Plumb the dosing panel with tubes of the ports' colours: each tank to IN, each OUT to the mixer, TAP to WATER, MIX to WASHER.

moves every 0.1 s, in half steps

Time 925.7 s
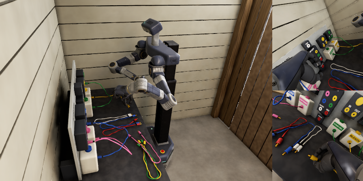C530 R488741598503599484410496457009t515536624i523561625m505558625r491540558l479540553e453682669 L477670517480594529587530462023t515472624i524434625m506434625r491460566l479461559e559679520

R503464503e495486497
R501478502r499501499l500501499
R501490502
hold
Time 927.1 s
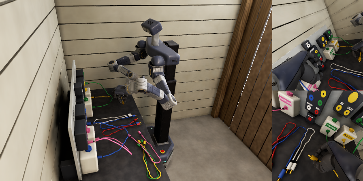C530 R476727589513598484402511483009t515536624i523561625m505558625r490542556l478542551e452678666 L477670517480594529587530462023t515472624i524434625m506434625r491460566l479461559e559679520

R461464454498532483500e508486469
R460464453497532484500
R461462454497532484500
R464462457494532484500
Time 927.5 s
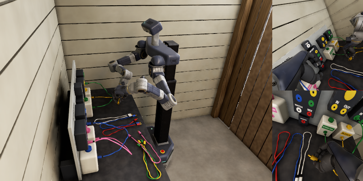C530 R468719578521595478403523507009t515536624i523560625m505558625r490542556l478542551e454675659 L477670517480594529587530462023t515472624i524434625m506434625r491460566l479461559e559679520

R465464462494530484500
R464464465493530485500
R467466470493532485500
R469466476493532485500e507478478
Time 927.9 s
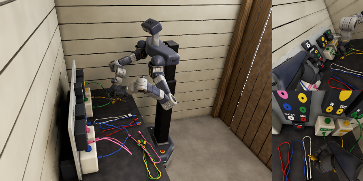C530 R460711569526591468411536528009t515536624i523560625m505558625r490542556l478542551e457672653 L477670517480594529587530462023t515472624i524434625m506434625r491460566l479461559e559679520

R472468482490532485500e504482486
R470468489488532486500e501484492
R470470496490532488500
R472472501490532488500
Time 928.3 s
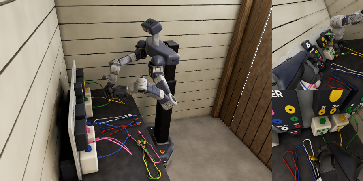C530 R453704565527585455425547545009t515536624i523560625m505558625r490542556l478542551e457668651 L477670517480594529587530462023t515472624i524434625m506434625r491460566l479461559e559679520

R474474506487532488500
R475476514485532489500
R473480521487530490500
R473482523487530490500
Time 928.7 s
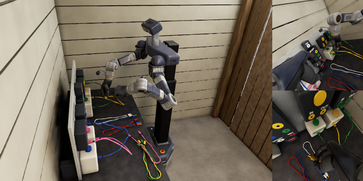C530 R447699567521578441442559556009t514536624i523560625m505558625r490542556l478542551e455669654 L477670517480594529587530462023t515472624i524434625m506434625r491460566l479461559e559679520

R470484526485532492500
R469488529485532492500
R467490529485532492500
R464492528484532493500e487512534
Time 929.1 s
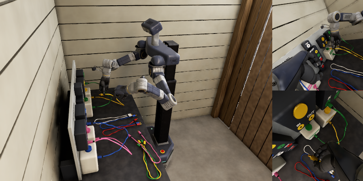C530 R439696572510569429460568561009t514536624i523560625m505558625r490542556l478542551e452673661 L477670517480594529587530462023t515472624i524434625m506434625r491460566l479461559e559679520

R461496528483530496500e489514536
R457500526485530497500
R454502521486526496500
R456504514489520496500
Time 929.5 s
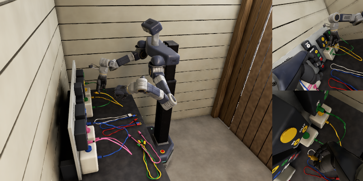C530 R430695576497561421475576560009t514536624i523560625m505558625r490542556l478542551e451677668 L477670517480594529587530462023t515472624i524434625m506434625r491460566l479461559e559679520

R461504507492514499500
R466504503
R474502504
R484500503
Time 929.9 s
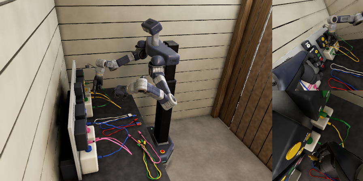C530 R421696577491558419480579558009t514536624i523560625m505558625r490542556l478542551e451677669 L477670517480594529587530462023t515472624i524434625m506434625r491460566l479461559e559679520

R491500502500502500500
hold
hold
hold
hold
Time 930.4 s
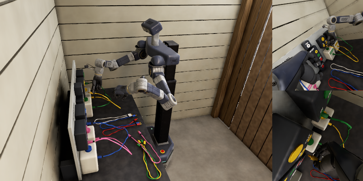C530 R419697577490558419481579558009t514536624i523560625m505558625r490542556l478542551e451677669 L477670517480594529587530462023t515472624i524434625m506434625r491460566l479461559e559679520

R494498502500498497500
R487496500502494493500
R479494500502494490500
R477494498502494490500
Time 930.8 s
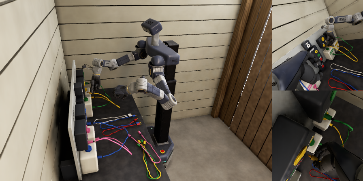C530 R416696576495559419483579559009t514536624i523560625m505558625r490542556l478542551e450675667 L477670517480594529587530462023t515472624i524434625m506434625r491460566l479461559e559679520

R482496500502496493500
R487496500500498497500
R489496502500498497500
R490492503502496496500
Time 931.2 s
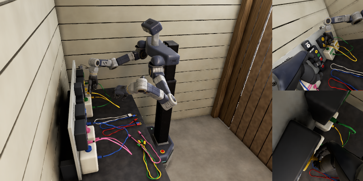C530 R413696576499560420484579559009t514536624i523560625m505558625r490542556l478542551e450671665 L477670517480594529587530462023t515472624i524434625m506434625r491460566l479461559e559679520

R493490504502496496500
R493492504502498496500
R493494504
hold
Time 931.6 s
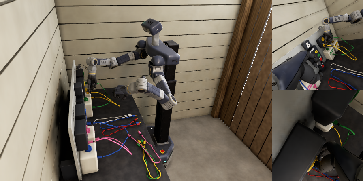C530 R412695576504561421486578560009t514536624i523561625m505558624r490542556l478542551e451669663 L477670517480594529587531462023t515472624i524434625m506434625r491460566l479461559e559679520

R497496503498500501500
hold
hold
R491498502t503522491i499488496m500489495r500501500
R487498500t504524490i499487496
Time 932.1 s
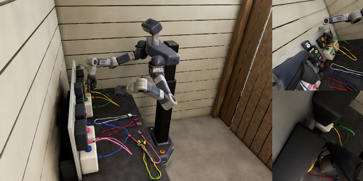C530 R412695576504561421486579560009t514536624i523561625m505558624r490542556l478542551e451669663 L477670517480594529587530462023t515472624i524434625m506434625r491460566l479461559e559679520

R484496500t504525490m500488495
R486496502
R486496502i498486495
Rt504525489m500487494
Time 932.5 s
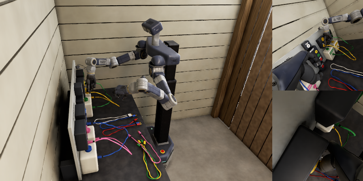C530 R411695576505561421486579560008t513537624i524561625m505558625r490543556l478542551e451668662 L477670517480594529587531462023t515472624i524434625m506434625r491460566l479461559e559679520

hold
hold
R497496503498500501500t505528487i497484494m500485493
R504498505500500500500
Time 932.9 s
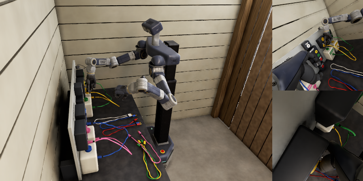C530 R411695576505561421486579560008t513537624i524561625m505558625r490543556l478542551e451668662 L477670517480594529587531462023t515472624i524434625m506434625r491460566l479461559e558679520

R505498503t504520492i498489496m500490495r500499502l500499501
Rt502505498i500497499m500499499r500499504l501497503
Rt501495500i500503500m500505500r500497507l501497508
Rt501493501i500504500m500506500r500498508
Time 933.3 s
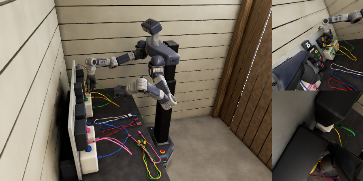C530 R411695576505562421486578560011t515535624i524562626m506560625r490541560l479539554e451668662 L476670517480594529587530462023t515472624i524434625m506434625r491460566l479461559e559679520

Rt501493501m501506500l500500505
Rt500496501m500503501r500500502
Rt500499500r500500501
R504500505m500499500
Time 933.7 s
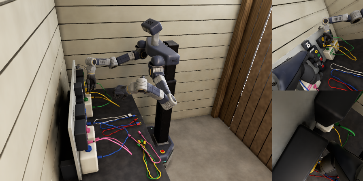C530 R411695576505561421486578560021t515529625i524565625m506565626r490540565l479539559e451668662 L477670517480594529587530462023t515472624i524434625m506434625r491460566l479461559e559679520

R511500504503506503500i500499500e498498504
R520500504505514503500t500501500
R528498505507522505500m500499500
R532500504510524505500t500501500
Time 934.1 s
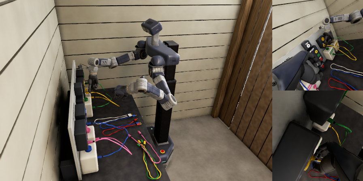C530 R414695576496564423490576564019t515530625i524564625m506564625r490540566l479539559e450669663 L477670517480594529587530462023t515472624i524434625m506434625r491460566l479461559e559679520

R523502502507518505500t500507498i500496499m500496499r500500499
R508502501504510502500t500501500i500499500m500499500r500500501
hold
Rr500500501
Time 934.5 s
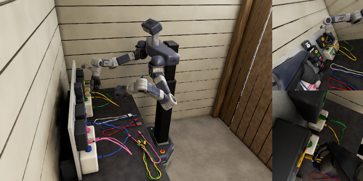C530 R417696576488567427495573568014t515533624i524562625m506562625r490540566l479539559e451669661 L477670517480594529587531462023t515472624i524434625m506434625r491460566l479461559e559679520

hold
R503498503t500505500i500495500m500495500
hold
Rt500505500i500495500m500495500
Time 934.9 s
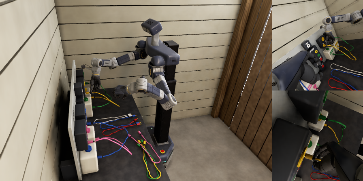C530 R416696576488567427495573568010t515535624i524559626m506559626r490540566l479539559e451669661 L477670517480594529587530462023t515472624i524434625m506434625r491460566l479461559e559679520

Rt500505500i500494500m500494500
Rt500504500i500495500m500494500
Rt500505500i500494500m500494500
Rt500506499i500499499m500493499
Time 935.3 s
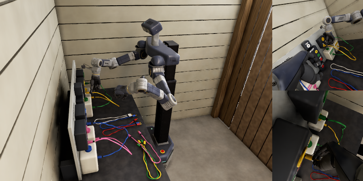C530 R417696576488567427495573568003t515537625i524555627m507555627r490540566l479539559e451669661 L477670517480594529587530462023t515472624i524434625m506434625r491460566l479461559e559679520

Rt500506499m500492498
Rt500510497i499494498m499494497
Rt501522492i497488496m498489493r500500498l500500498
Rt503532485i496483494m498484490r500500497l501500497
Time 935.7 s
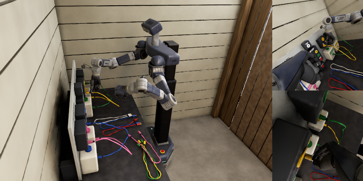C530 R417696577488567427495573568002t515537626i524554626m506554627r490540566l478539559e451669661 L477670517480594529587530462023t515472624i524434625m506434625r491460566l479461559e559679520

Rt504535483i495482492m498482489
Rr500500497l501501497
R500498500t505539479i493481491m500480488r500500497
R496498501t506544474i492477489m497478486r500500497l500500498
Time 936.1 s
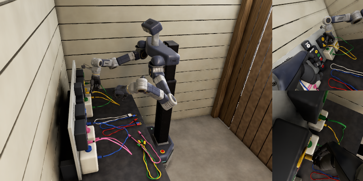C530 R417696577488567427495573568000t515538625i526553626m507554626r491540562l479540555e451669661 L477670517480594529587530462023t515472624i524434625m506434625r491460566l479461559e559679520

R489500502t506545473i492477488m497477486r500500497l500500498
R480500501r500500497l500500498
R472500501i492476488l500501498
R463500500t507545473r500501498l500501498
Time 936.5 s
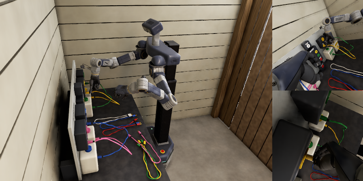C530 R415696577489567427495573568000t514538625i524553626m506552625r491540559l479540553e451668660 L478669517480594529587531462023t515472624i524434625m506434625r491460566l479461559e559679520

R457502500500502503500
R460504500l500501499
R457504500t509546473r499501499
hold
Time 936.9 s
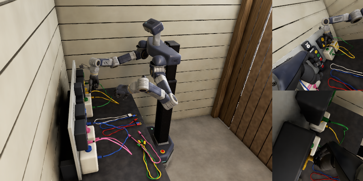C530 R414696577490568427494573568000t512538625i524553626m506551625r490541557l478541551e452667659 L479669517479594529587531462023t515472624i524434625m506434625r491460566l479461559e559679520

Rr499501499
R459506501i493475487r500501499
hold
R460506500r500502499
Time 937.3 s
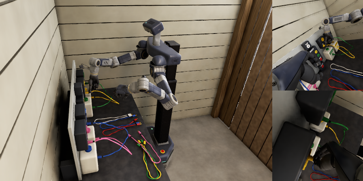C530 R414696577491568427494573568000t512538625i524553626m506551625r490542556l478542551e452667659 L478669517479594529587531462023t515472624i524434625m506434625r491460566l479461559e558679520

R467504502
R477502501500502503500
R490502503
R501500504500500500500t509546473i493476488
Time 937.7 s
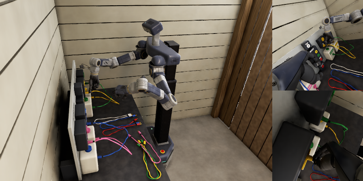C530 R414696577490568427494573568000t513538625i524553626m506552625r490543556l478542551e451668660 L477670517480594529587531462023t515472624i524434625m506434625r491460566l479461559e558679520

R504498505t507535482i495483492m499486491r500499502l500500501
R503498503t504518493i497493496m499495496r500499504l500499503
R503498503t502495499i499509499m501510499r500496507l501498507
Rt503490500i498514500m502513500r500498508
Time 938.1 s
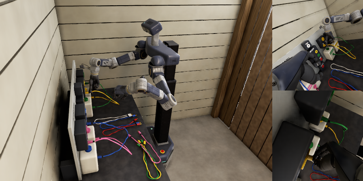C530 R415696577490568427494573568000t512539624i525554626m505554624r490541560l478540554e451668660 L476670517480594529587530462023t515472624i524434625m506434625r491460566l479461559e558679520

Rt503488500i499513499m502513501
Rt502492500i499507500m500507501l500500502
Rt500498500i500501500m500501500
Ri500498500r500500501
